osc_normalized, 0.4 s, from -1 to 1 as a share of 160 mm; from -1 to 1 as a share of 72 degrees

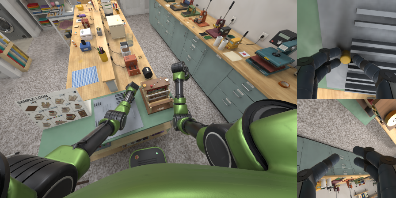R 654 -386 256, 55 -16 -82, 53 83 19, 25, tips 0 -22 145, 12 20 147, -12 20 146. L 648 88 29, 16 -2 -99, -18 98 -5, 21, tips 0 19 146, 12 -19 146, -12 -18 147. Base. Camera 103 -13 899, 51 -9 -85, -17 -99 0

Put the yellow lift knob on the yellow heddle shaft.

[0.000, 0.000, 0.000, 0.000, 0.000, 0.000, 0.61, 0.000, 0.000, 0.000, 0.000, 0.000, 0.000, 0.000, 0.000, 0.000, 0.000, 0.000, 0.000, 0.000, 0.000, 0.000, 1.00, 0.000, -0.044, 0.000, 0.000, 0.044, 0.000, 0.000, 0.050, -0.005, 0.000, 0.000, 0.000]
